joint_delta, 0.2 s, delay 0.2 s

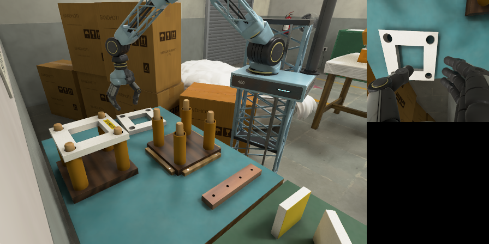R joints 20 48 -38 96 38 50 -52, 550 -509 1022, 0 1 -100, 93 -37 0, 71, tips 0 -48 176, 30 46 178, 0 46 178, -30 46 178. Torso joints 628. Base. Camera 1185 343 1453, -70 -53 -47, -60 80 0

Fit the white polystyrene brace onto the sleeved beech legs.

R522533524486516470486501t500500500i500500500m500501500 B500500500
